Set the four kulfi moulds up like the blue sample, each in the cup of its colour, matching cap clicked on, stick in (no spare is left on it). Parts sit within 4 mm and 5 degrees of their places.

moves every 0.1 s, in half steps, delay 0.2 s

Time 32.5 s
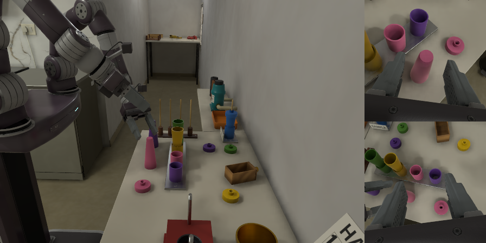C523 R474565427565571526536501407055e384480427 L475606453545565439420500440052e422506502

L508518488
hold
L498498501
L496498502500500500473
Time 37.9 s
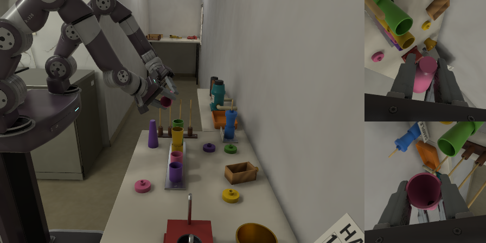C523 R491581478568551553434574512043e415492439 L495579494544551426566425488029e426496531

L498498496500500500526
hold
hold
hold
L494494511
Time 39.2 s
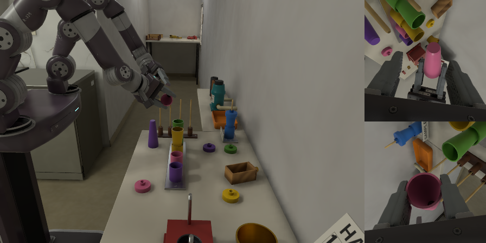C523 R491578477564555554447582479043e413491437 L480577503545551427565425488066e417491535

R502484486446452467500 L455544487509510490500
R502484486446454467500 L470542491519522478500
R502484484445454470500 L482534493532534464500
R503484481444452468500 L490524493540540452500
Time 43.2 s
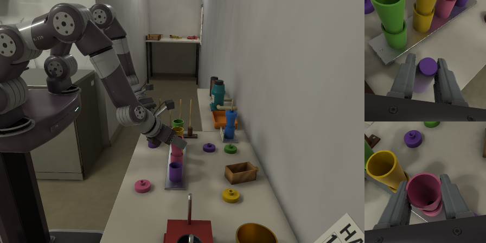C523 R500608451559564549564500423043e432510424 L477611488548566442423500436029e426508522

L498498501500500500495
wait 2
R496502502498498501513
hold
R497502499
hold
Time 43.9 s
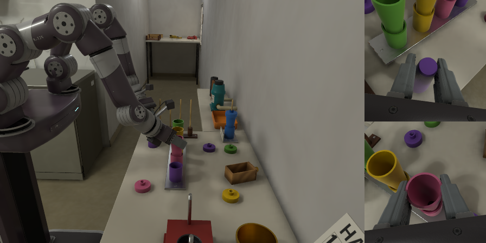C523 R500609451558565549564500423056e432510424 L477611488548566442423500436029e426508523

R497488499
R493472499
R491456495 L497488499
R489446494 L497470499500498500500
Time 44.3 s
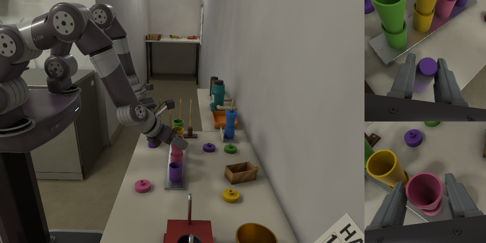C523 R500606450559565549564500423056e431508424 L477611488548566442423500436029e426508523

R488440492505504502500 L503452492493490510500
R484442489511510506500 L510438483481478526500
R482448488523522516503 L516440473469468538500
R476458486537534525500 L518454468461462546500
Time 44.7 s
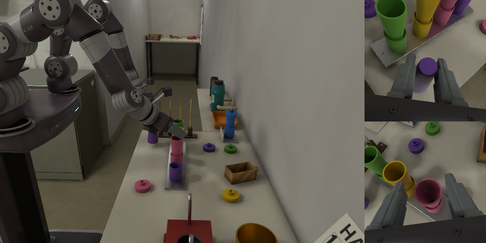C523 R498594448559564549561504421056e424500424 L478602486548566442430489430029e421501522

R476468486546542530500 L520466467460460548500
R478472486549546531500 L518470468461458550500
R479474487550546533504 L517470469461458550500
R477476488550544533500 L517470470458458549500
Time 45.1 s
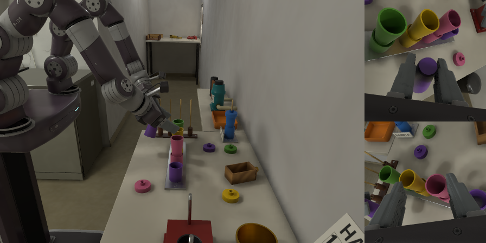C523 R493586445561561551526545415063e418494422 L483593478542564436469443424029e423497520

R477476488551546530500 L520470471458458549500
R479478487549546531500 L519472470460458548500
R479476487550546533504 L517472470461458550500
R479476487550546533500 L519470470459458551500
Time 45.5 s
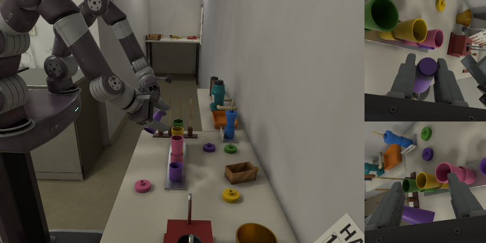C523 R488581442564557551484575436067e413491421 L488587472541558430517420443029e425497518

R479476487549544531500 L519470470462460548500
R478476486549544531500 L520470471465462544500
R478476486547544532504 L515474476471468537500
R478476486543542529500 L512480484478478525500
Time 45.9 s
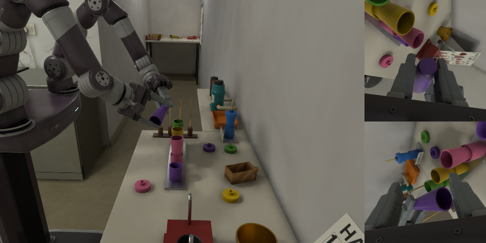C523 R484576439568555549449583477071e408487420 L492581465543552426557421477029e426496516

R480480489537534523500 L507488490487488515500
R486484493527524516500 L501494497494494507500
R492490497516512511500
R496496500506504504500
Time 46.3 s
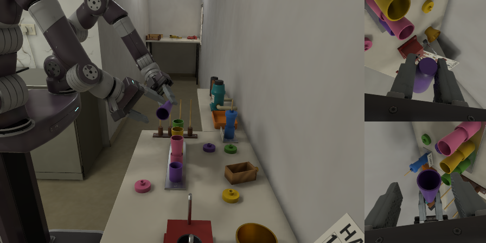C523 R481572436570554546435576509071e402484421 L494579463544551426566426488029e426496515

R498498501
hold
hold
hold
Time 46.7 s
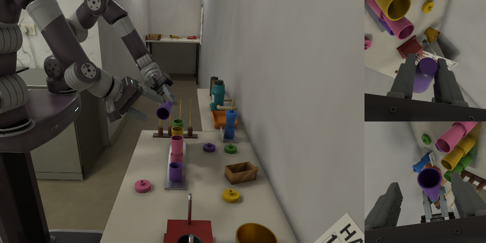C523 R481572436570554547434574512071e401484421 L494579463544551426566426488029e426496515

hold
hold
L499498503
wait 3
R507508516500500500497
R522518534500500500492
R531524545
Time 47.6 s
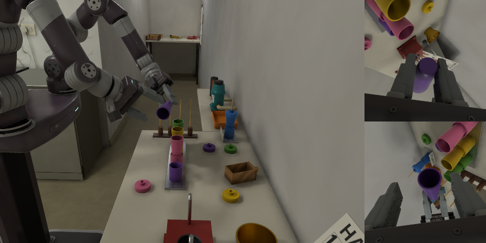C523 R481573437570554547434574512070e403484421 L494579464544551426566426488029e426496515

R532526547502498499497
R527524545
R520520535
R509510520
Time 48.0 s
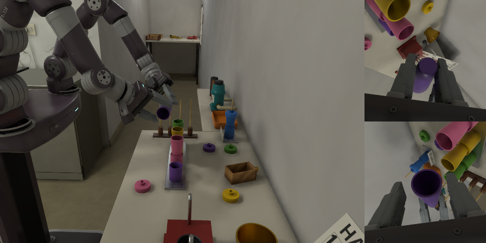C523 R488579447569554548434574512060e411488424 L494579464544551426566426488029e426496515

R501502508
hold
R498498501500500500480
hold
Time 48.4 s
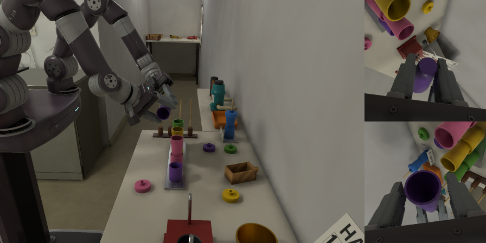C523 R490580449569554547434574512060e413490425 L494579464544551426566426488029e426496515

hold
hold
L496498500
R498498501499500498495
hold
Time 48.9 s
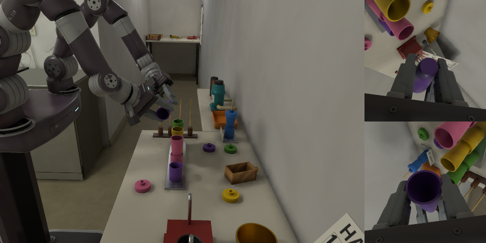C523 R490580449569554548434574512044e413490425 L494579464544551426566426488029e426496515

hold
L497498499500502500526
hold
hold
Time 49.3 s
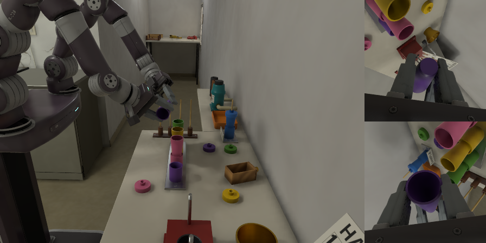C523 R490580449569554547434574511044e413490425 L494579464544550426566425488030e426496515

hold
L497498503
L495494518
L495488537502500499500
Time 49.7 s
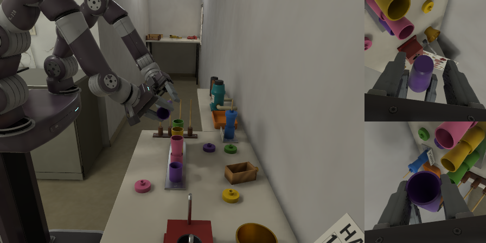C523 R490580449570554547434575511043e413490425 L494579464544550425566426488055e426496515

L512492556511508491500
L535504563524516480500
R500496500489492496500 L563526549540524471500
R500496500478482490500 L584544526549530463503
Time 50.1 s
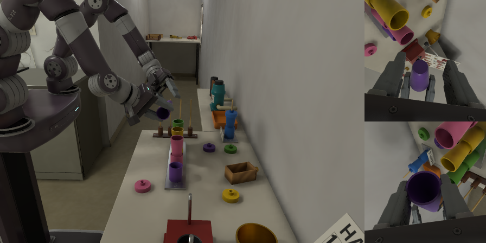C523 R490580449570554547434575511043e413490425 L497579474543554428559423477055e426496520

R497496499464470483500 L592550514552532459500
R495494498452460480500 L591548512554534459500
R495492498444454477500 L592546514554532459500
R496490500441452476500 L592546514553532457500
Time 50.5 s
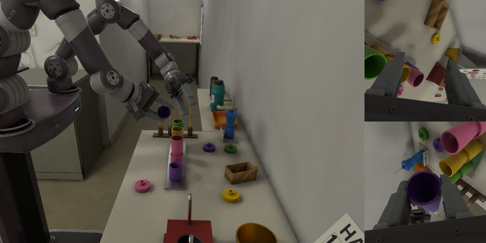C523 R490580449566558547444580478043e412489425 L516589479543568441527427437058e437506519

R497492499443452475500 L593546513553532457500
R498494496442452473500 L593548513553532457503
R499494494442454473500 L585548510550530460500
R499492494442454473500 L574546509546528462500
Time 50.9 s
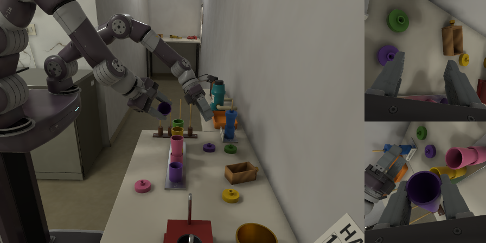C523 R489578449561567543482564425043e409487427 L539601483553574459485461409061e448521515

R500492491440454474500 L551546506538524468500
R503492488440454474500 L529546500532520475500
R509490481443456475500 L515540495526514480500
R516490471449462474500 L512530492519510483500
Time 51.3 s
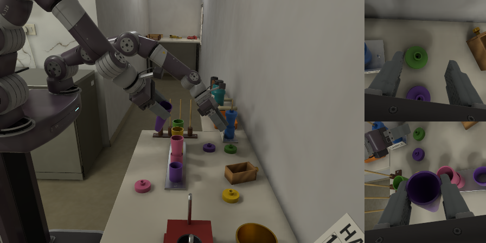C523 R490577447561571535518531407043e406486428 L548610485561573469466489407061e453534512

R523492459466476478500 L506516495509506490500
R526498451483492481500 L499504498503502497500
R530514449495502485500e527524482
R529530452504508485500e540530478
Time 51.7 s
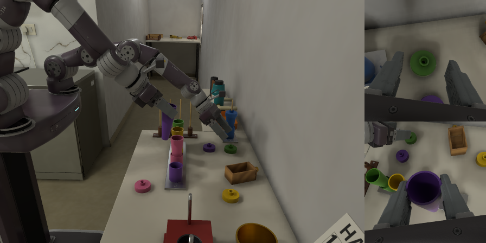C523 R496577437568567528538500408043e406488426 L550615484565571472461500408061e454538510

R519546470507510486500e537540484 Le500500500
R508554488505510487500e530544493 Le502498499
R499550498502508490500
R496538502501506493500
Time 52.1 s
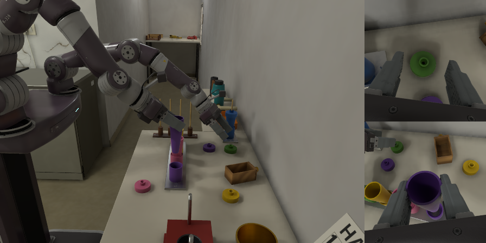C523 R500586432575560526533500406043e414496423 L550615484565571472461500408061e454538510

R496522502
R498506501502502499500
R498500501
hold
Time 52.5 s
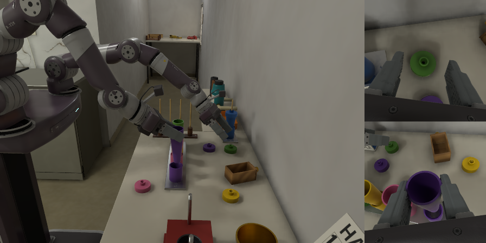C523 R500591431578558525530500405043e416500423 L550615484565571472461500408061e454538510

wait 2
R496514502501500502500
R496530500503500503500
R496544500
R496552500
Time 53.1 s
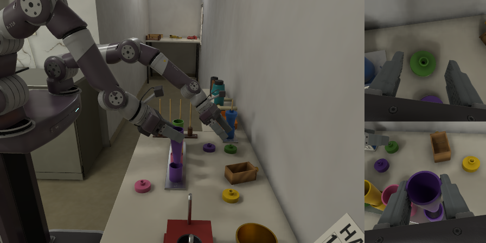C523 R500594432577559525530501405043e418502422 L550614484565571472461500408061e454538510

R498546501
R498536501500500500500
R496528502
R498520501
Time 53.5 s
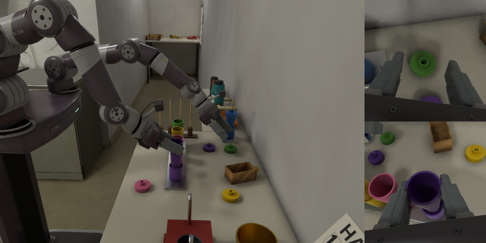C523 R500604431577559526530502405043e424509421 L550615484565571472461500408061e454538510

R496512502
hold
hold
hold
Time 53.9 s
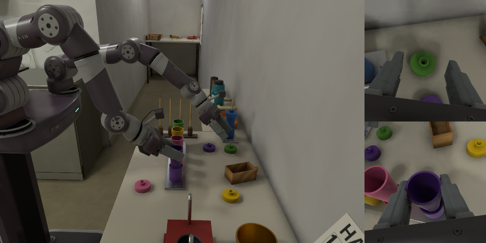C523 R500608431577558525530502405043e425511421 L550614484565571472461500408061e454538510

R498500501501500502513
hold
hold
hold
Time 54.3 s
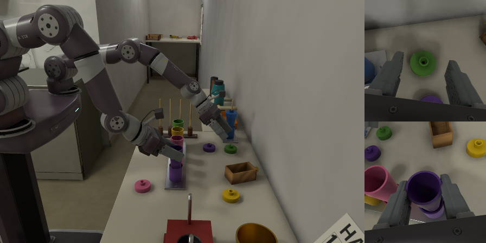C523 R500608431577559526530502405056e425511421 L550615484565571472461500408061e454538510

R496496502
R494482501
R490464498
R488450497
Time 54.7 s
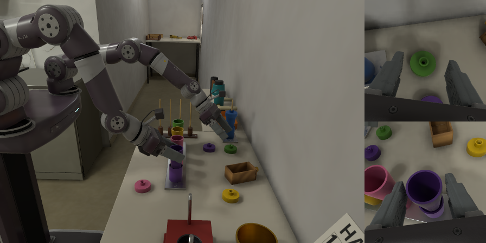C523 R500607431577559526530502405056e425510421 L550615484565571472461500408061e454538510

R486444498
R478450495498500501500
R465468489497502503500
R443504480498504510500
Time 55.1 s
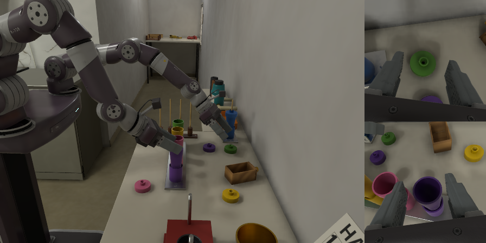C523 R497597431577559526530502405056e417502421 L550614484565571472461500408061e454538510

R422538471497506512503
R412556469495508513500
R410562470494508516500
R421560474494508516500
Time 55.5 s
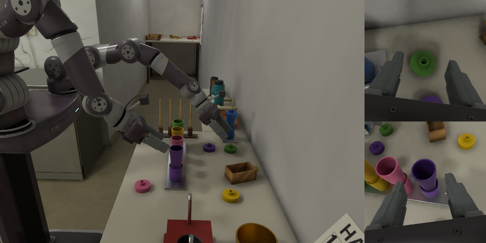C523 R484600425573564521526502404059e412500420 L550615484565571472461500408061e454538510

R436556478493506514500
R464546488496504511500
R487534495497504508500
R497518499
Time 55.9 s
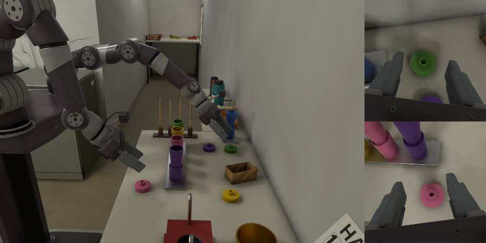C523 R468613420567573515521500402059e412504417 L550614484565571472461500408061e454538510

hold
L496498502
hold
R500500500500500500492
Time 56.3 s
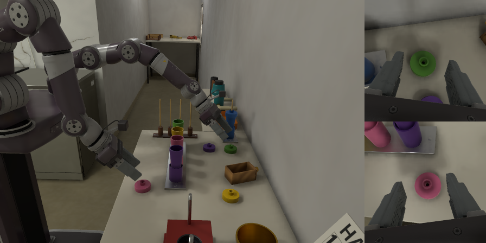C523 R468616420566574513520500402059e413506417 L550615484565571472461500408061e454538510

R505510502
R511524504500500500486
R516536506
R519540504500500500492
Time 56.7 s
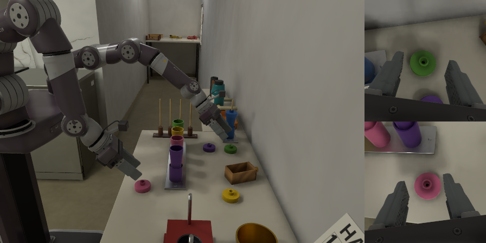C523 R469618420566574513520500402039e416508417 L550615484565571472461500408061e454538510

R517534503
R511524504
R503512503
hold
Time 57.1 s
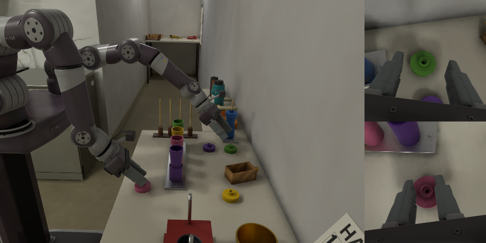C523 R474627421565575513520500402030e422515416 L550615484565571472461500408061e454538510

R496502502501500502483
hold
hold
hold
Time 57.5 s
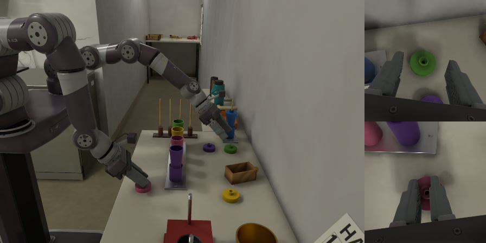C523 R474627421565574514520500402017e422516416 L550615484565571472461500408061e454538510

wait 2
R500482500
R501456502
R504424509500496500500
R508404518499492498500
R519390529499488498500
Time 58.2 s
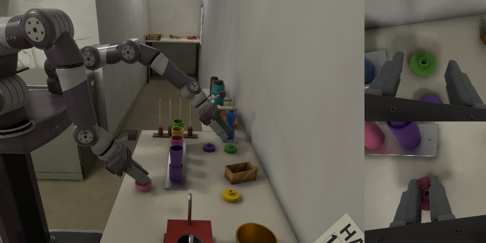C523 R474618421565575514521500402017e417508418 L550615484565571472461500408061e454538510

R528388538500484500500
R535408544500484500500
R539434548500484500500
R541462554500486500500
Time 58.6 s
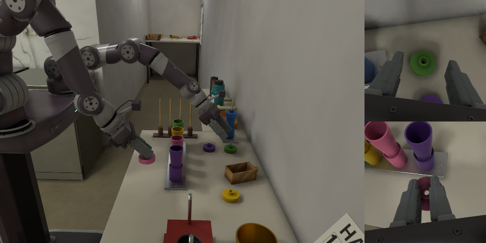C523 R479598428564574520530500405017e408494423 L550615484565571472461500408061e454538510

R539482553500490500500
R539488553502490499500
R537488549501490497500
R529494540499492498500
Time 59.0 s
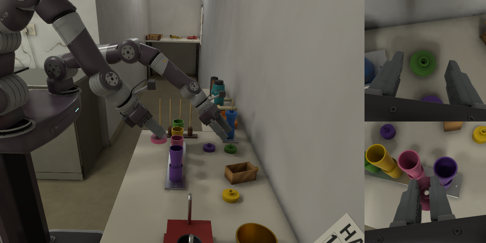C523 R488592439561575525538500408017e411492427 L550615484565571472461500408061e454538510

R521498528500494500500
R509498516502496499500
R502498505
hold
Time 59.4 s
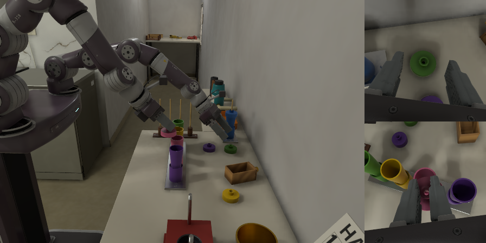C523 R494591447560575529544500410017e415493429 L550615484565571472461500408061e454538510

hold
R511508506 L504512498500500500490
R524518514 L513526494500500500476
R526528515 L519538489
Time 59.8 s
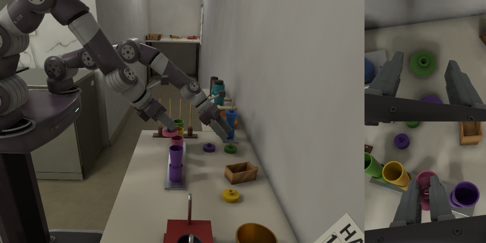C523 R495592447560575529544500410017e416494430 L551616484565571472461500408051e454539510

R520532511 L521540488500500500493
R509526505 L516534491
R499520503 L511524495
L503512497
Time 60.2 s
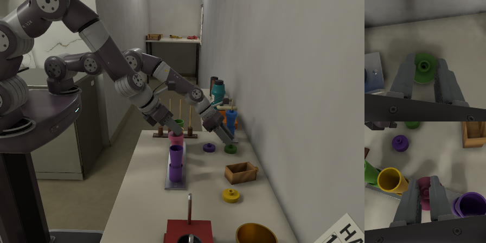C523 R500598449560575529544500410017e422500431 L555624481564571472461500408030e456553509

R497504499
hold
L498502501500500500483
R498504501
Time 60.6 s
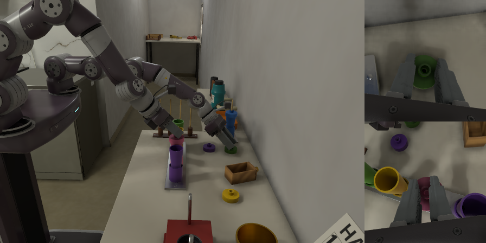C523 R500599449560574529544500410017e423501431 L556625481565571472461500408030e456556509

hold
hold
L498502501500500500496
hold
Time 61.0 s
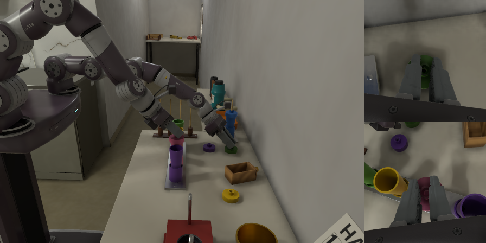C523 R500599450560574529544500410017e423501431 L556625481565570472461500408016e456556509

hold
R497512499
R497520499
R496526500
R496530500
R496530502
